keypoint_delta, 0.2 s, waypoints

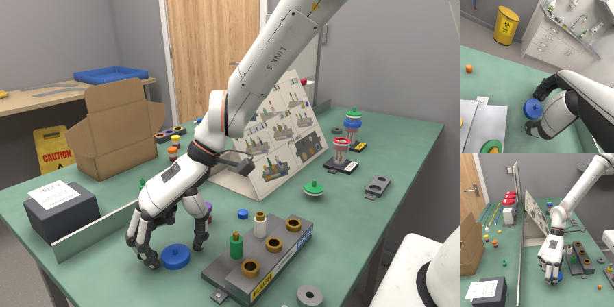R -124 430 473, 0 100 0, -93 0 -37, 69, tips 21 21 177, 34 111 178, 9 112 178, -14 57 94, -30 56 84. Base. Camera 452, -1 42 91, 100 3 0

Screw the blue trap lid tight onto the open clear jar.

R500500500484500494515500506t500511500i500489500m500489500r500499500l500500500 B500500500
